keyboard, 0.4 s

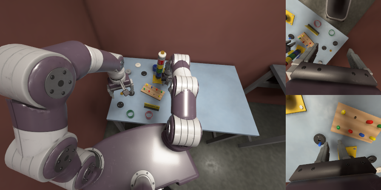R 195 854 593, 1 100 -2, -100 1 5, 30. L -110 552 327, 0 100 0, -95 0 -30, 94. Base. Camera 950, 0 87 49, 100 0 0

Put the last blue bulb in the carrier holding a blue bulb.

R> a78 f8 w4 i1 q7
